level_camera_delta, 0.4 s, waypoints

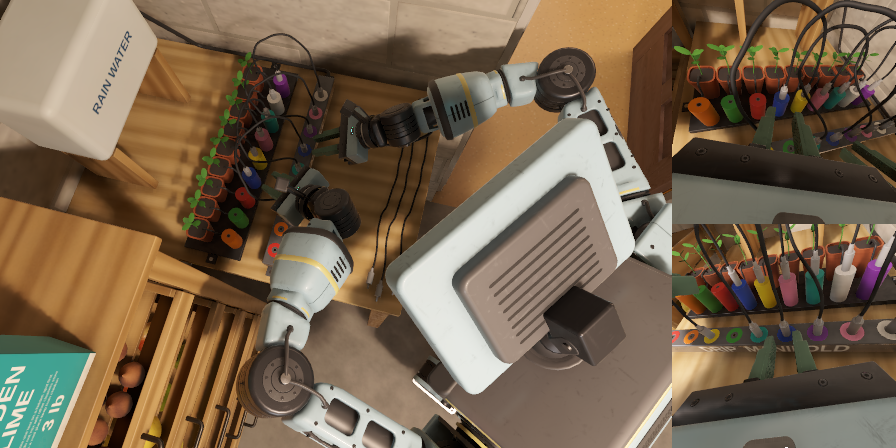R -90 962 451, -85 52 5, 5 0 100, 24. L -180 900 337, -68 54 50, 59 0 81, 24. Base. Camera 1030, -5 96 26, 100 5 0

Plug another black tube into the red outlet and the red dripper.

R554481484503471467500 L599457446474529473500
